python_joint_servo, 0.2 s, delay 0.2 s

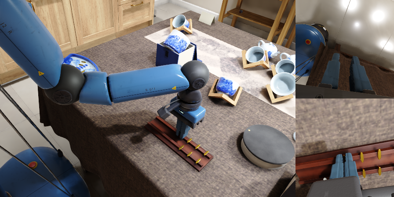R joints 35 16 82 0 -98 -36, 452 -477 811, 0 0 -100, 1 -100 0, 6. L joints 36 -6 117 0 -111 -114, 331 399 858, 0 0 -100, 98 21 0, 22. Torso joints 700. Base. Camera 22 -744 1383, 53 53 -66, 73 -68 4
right.servo_j([0.613, 0.277, 1.438, -0.002, -1.715, -0.624])
right.gripper.move(0.006)
left.servo_j([0.633, -0.096, 2.042, 0.002, -1.945, -1.989])
left.gripper.move(0.022)
torso.move(0.700)
base.move(0.000, 0.000, 0.000)

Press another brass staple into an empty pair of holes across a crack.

right.servo_j([0.612, 0.278, 1.461, -0.002, -1.739, -0.624])
right.gripper.move(0.000)
